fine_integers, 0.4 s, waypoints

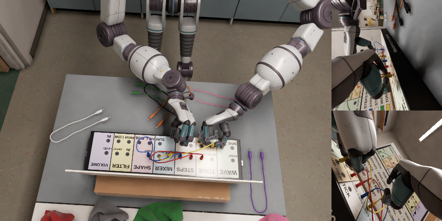R 707 46 154, 83 -21 -51, 55 46 70, 6, tips 24 39 134, 26 78 135, 9 54 93. L 688 188 86, 86 -5 -51, 0 100 -9, 1, tips 24 -41 133, 27 -70 135, 9 -56 78. Base. Camera 1063 -10 1194, -43 0 -90, -5 100 3
70687,4558,15384,12044,17644,4139,637,2409,3918,13359,2622,7777,13512,870,5415,9258,68814,18813,8617,-527,21041,-974,108,2364,-4139,13291,2729,-7017,13538,874,-5557,7842,0,0,0

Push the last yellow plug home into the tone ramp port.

70696,4528,15376,12014,17750,4094,653,2397,3845,13363,2598,7768,13502,868,5439,9304,68960,18903,9591,-464,20960,-910,545,2364,-3832,13278,2630,-7430,13491,873,-5508,8136,3,17,0
